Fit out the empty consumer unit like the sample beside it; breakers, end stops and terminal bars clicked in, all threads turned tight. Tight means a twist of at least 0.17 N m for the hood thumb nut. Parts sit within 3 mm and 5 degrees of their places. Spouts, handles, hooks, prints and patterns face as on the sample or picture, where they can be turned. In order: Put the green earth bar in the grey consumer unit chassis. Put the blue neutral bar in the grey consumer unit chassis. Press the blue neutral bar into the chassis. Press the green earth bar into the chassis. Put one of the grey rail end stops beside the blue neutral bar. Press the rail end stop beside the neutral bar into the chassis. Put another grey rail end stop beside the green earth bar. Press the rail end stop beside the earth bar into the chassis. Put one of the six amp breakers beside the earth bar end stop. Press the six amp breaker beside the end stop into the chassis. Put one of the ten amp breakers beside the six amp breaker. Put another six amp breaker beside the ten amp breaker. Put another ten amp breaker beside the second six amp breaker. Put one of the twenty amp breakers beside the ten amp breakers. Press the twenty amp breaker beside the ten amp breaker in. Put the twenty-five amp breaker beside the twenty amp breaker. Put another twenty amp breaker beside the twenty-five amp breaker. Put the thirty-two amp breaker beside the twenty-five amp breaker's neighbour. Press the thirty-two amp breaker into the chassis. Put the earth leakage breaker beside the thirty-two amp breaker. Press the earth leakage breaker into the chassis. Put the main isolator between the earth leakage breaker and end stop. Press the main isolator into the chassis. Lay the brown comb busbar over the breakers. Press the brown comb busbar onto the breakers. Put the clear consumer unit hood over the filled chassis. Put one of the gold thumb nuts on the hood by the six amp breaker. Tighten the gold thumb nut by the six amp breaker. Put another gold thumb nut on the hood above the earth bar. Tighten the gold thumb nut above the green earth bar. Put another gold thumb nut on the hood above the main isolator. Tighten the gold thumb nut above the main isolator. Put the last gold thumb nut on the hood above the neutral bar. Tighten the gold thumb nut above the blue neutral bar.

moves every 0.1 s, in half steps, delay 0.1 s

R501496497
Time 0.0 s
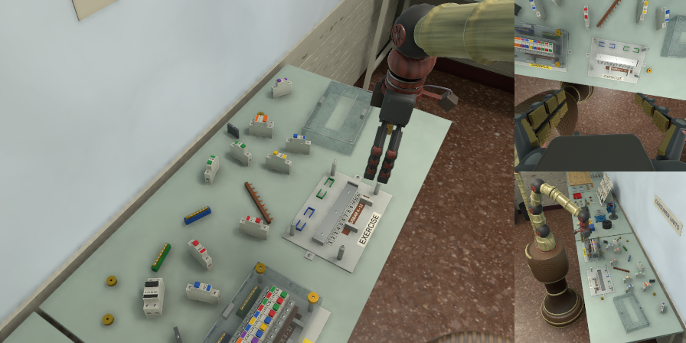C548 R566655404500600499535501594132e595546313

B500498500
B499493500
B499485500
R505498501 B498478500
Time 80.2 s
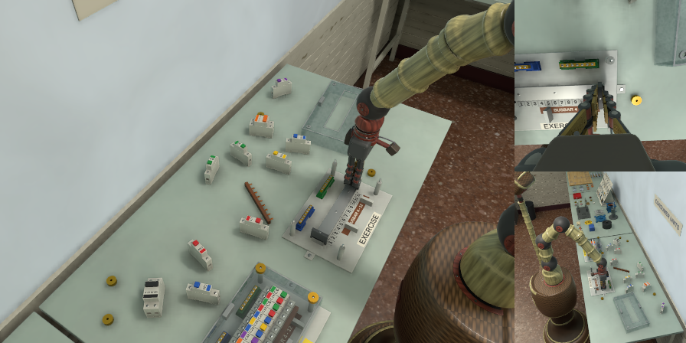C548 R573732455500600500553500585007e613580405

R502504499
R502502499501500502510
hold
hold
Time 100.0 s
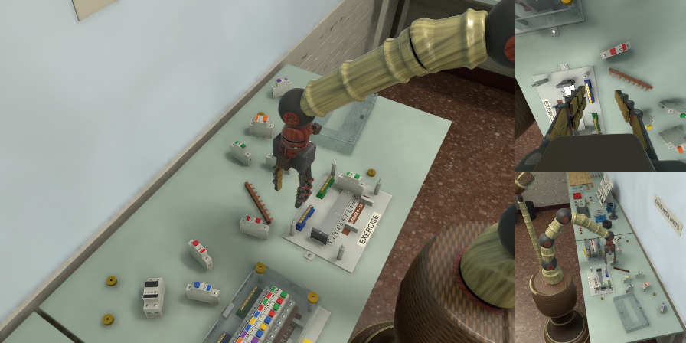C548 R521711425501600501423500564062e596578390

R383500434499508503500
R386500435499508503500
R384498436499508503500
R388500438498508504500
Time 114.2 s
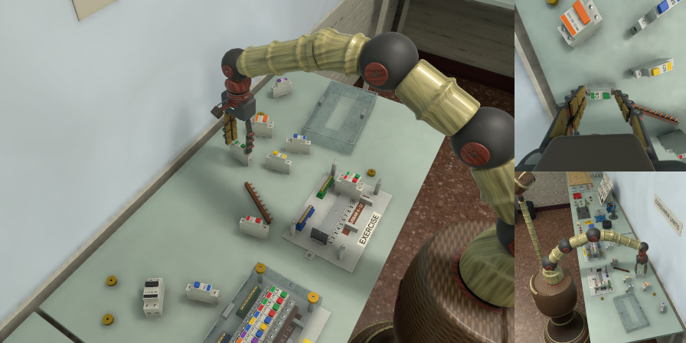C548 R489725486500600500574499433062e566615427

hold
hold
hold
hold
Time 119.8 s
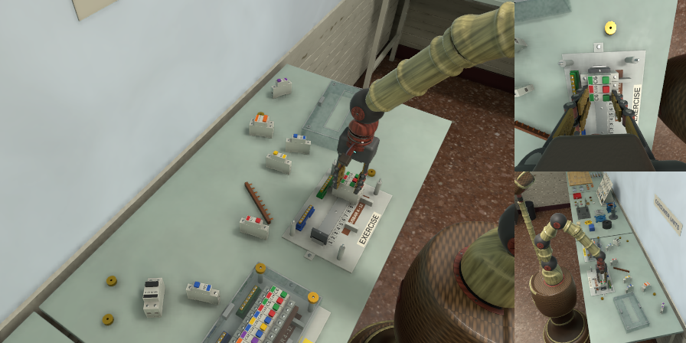C548 R567725445501600500585499447043e613576397

hold
hold
R502492499501500502515
R502494499
R502496499
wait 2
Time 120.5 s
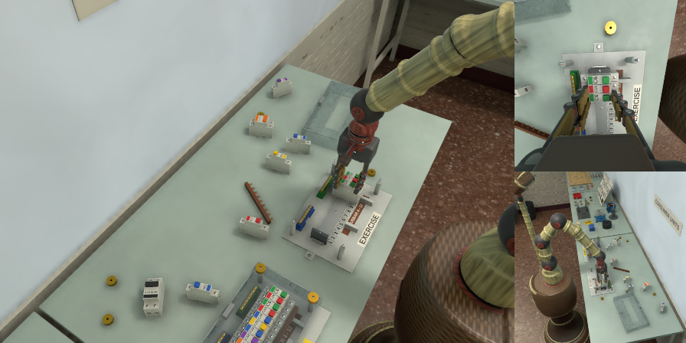C548 R567725445501600500585499447043e614576397

hold
hold
R501498497
hold
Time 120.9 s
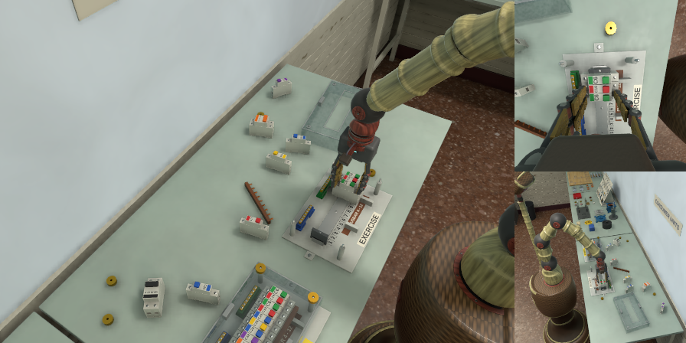C548 R567725445500600500585500447058e614576397

hold
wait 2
R502480499
R501462497
R489440493
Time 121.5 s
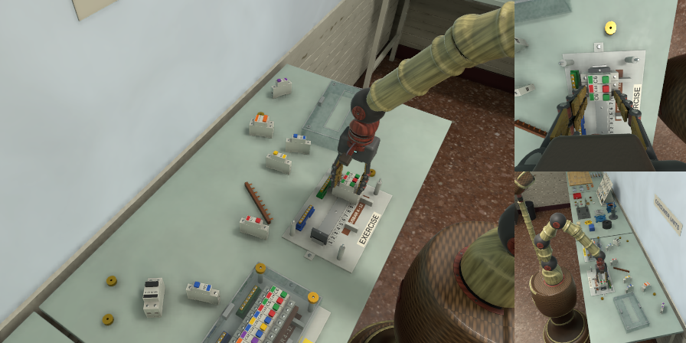C548 R566724445500600500585500447058e614575396

R472430484500498500504
R439446471500494500500
R409472458500490500500
R389492449499490498500
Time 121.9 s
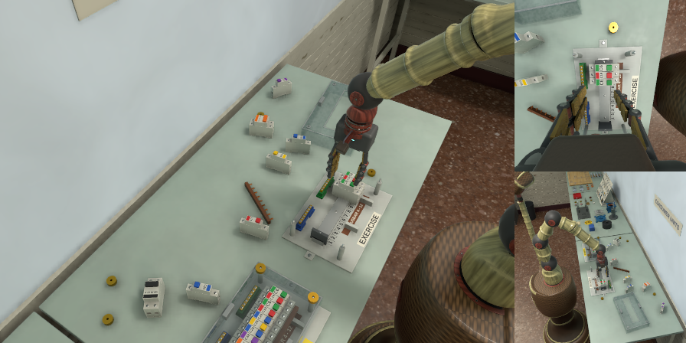C548 R560712442500600501586501448058e618572390

R383498445498490501500
R383500445498488501500
R385498444499488503500
R385498444499490503500
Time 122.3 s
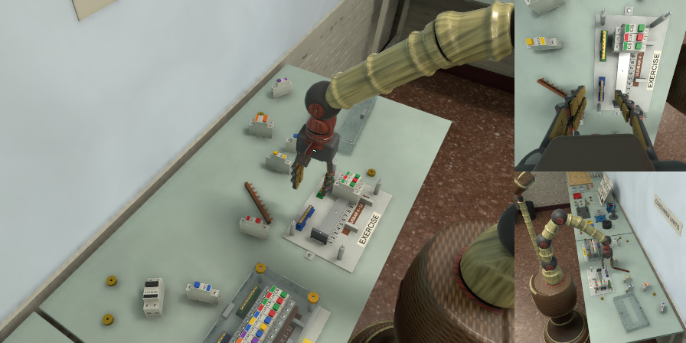C548 R535711431501600501589499455062e605575390

R387498445499490503500
R397500451499490503500
R414506460498490504500
R437518472
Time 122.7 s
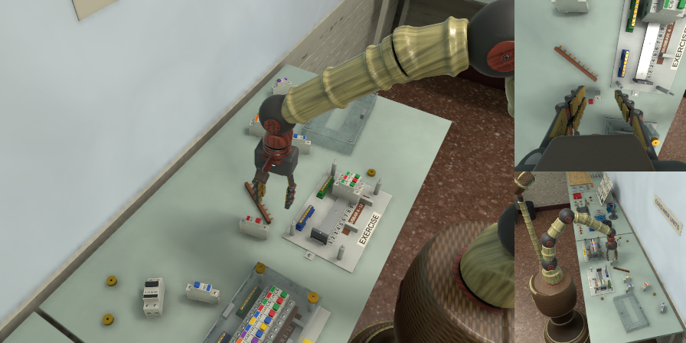C548 R511711420501600501593499462062e590580389

R459528482
R481528490
R495518499
hold
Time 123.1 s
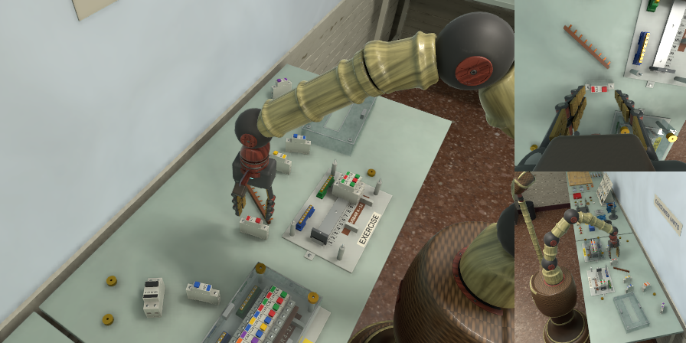C548 R500716415500600500594500465062e582585389

R504500502500498500500
R503498501
R503498501500500500500
R503498501
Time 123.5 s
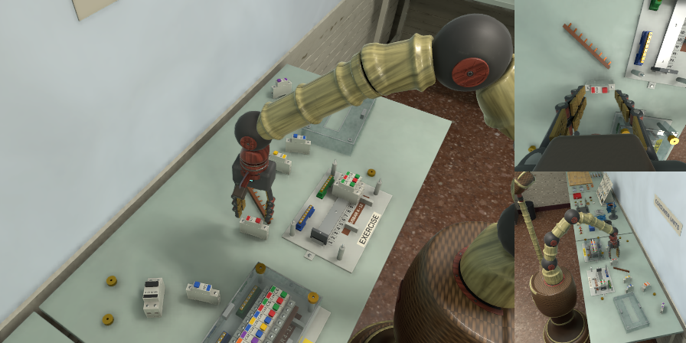C548 R500717415500600500594500465062e581586389

R503508501
R503522501
R504532502
R504534502500500500471
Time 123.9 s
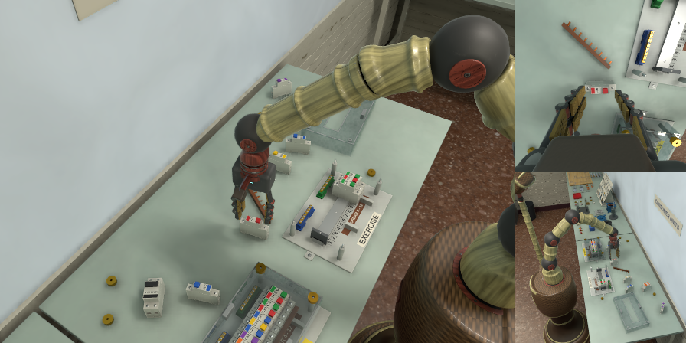C548 R500720415500600500594500465062e580587389

R503528501
R504518500
R503508501
hold
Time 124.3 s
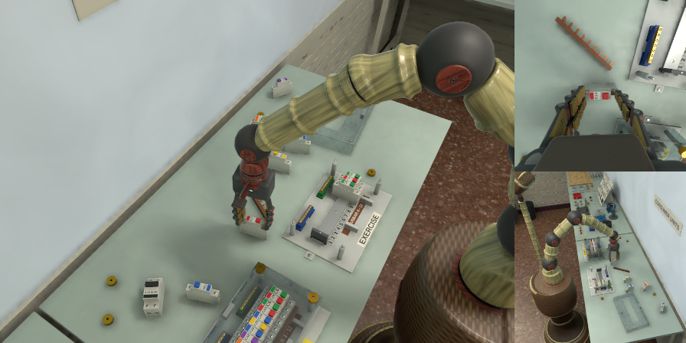C548 R500726415501600500594499465062e577589390

hold
hold
hold
hold
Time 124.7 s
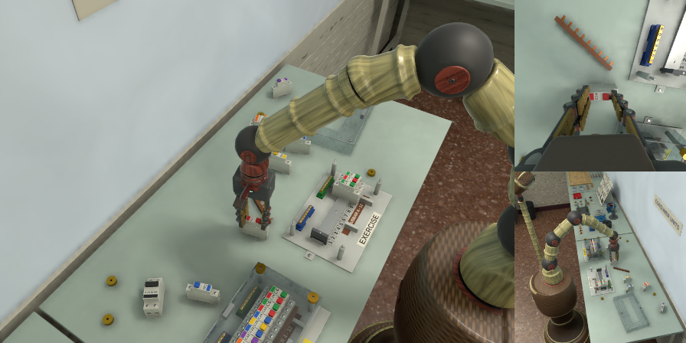C548 R500727415500600500594500465043e577590390

hold
hold
R504496502
hold
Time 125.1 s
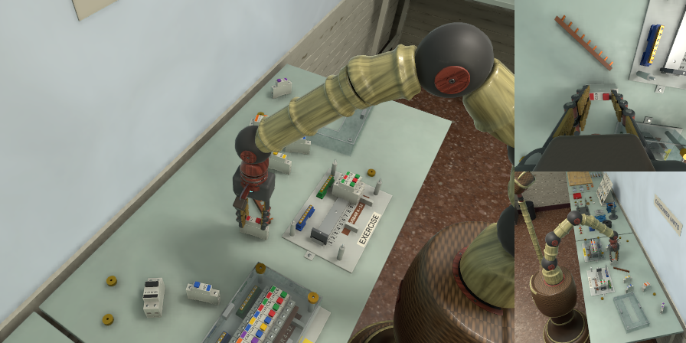C548 R500727415500600500594500465043e577590390

R504496502
hold
hold
R503480501
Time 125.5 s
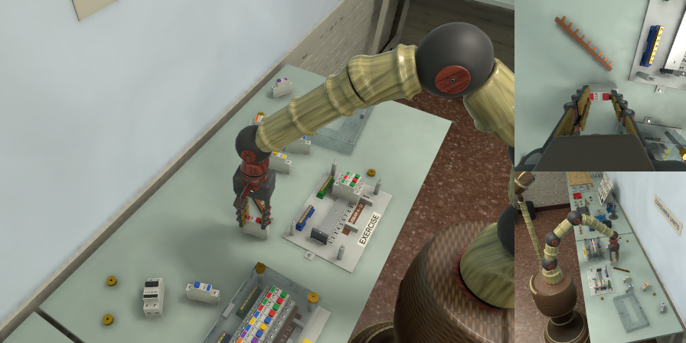C548 R501727415500600500594500465043e577590391

R503458501
R503428501
R505406501
R512392505
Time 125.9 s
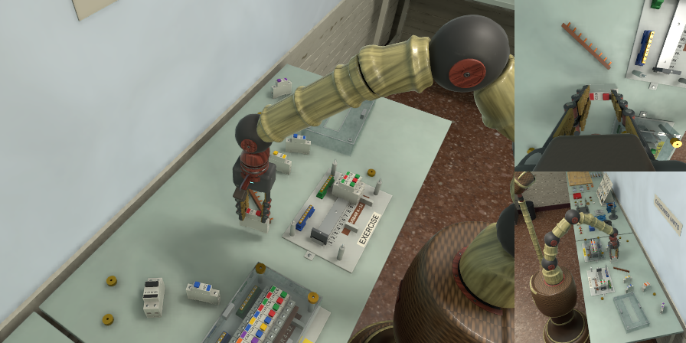C548 R501716415500600500594500465043e581586389

R528398512
R562432524500504500500
R593466536500510500500
R615488542499512498500
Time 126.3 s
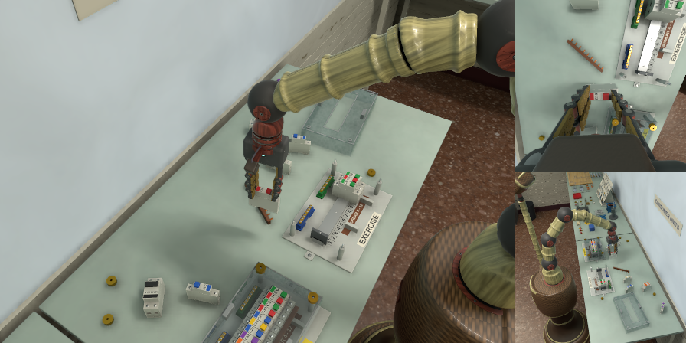C548 R510699418499600500593501463043e594578387

R621492545499512498500
R623498544499512498500
R621498545501512497500
R621498545501512497500
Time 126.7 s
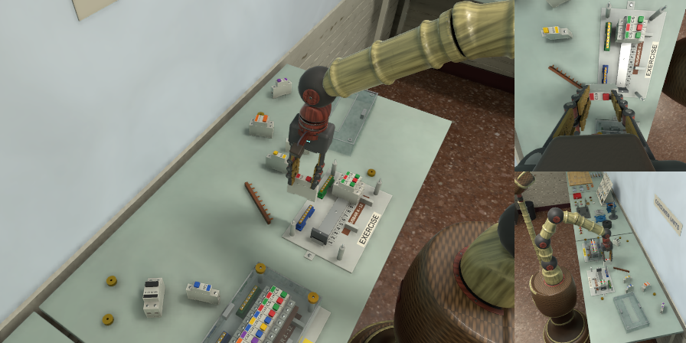C548 R535698428499600499589501455043e610572386

R616500544501510497500
R600510537502508496500
R577522529502508496500
R549540520
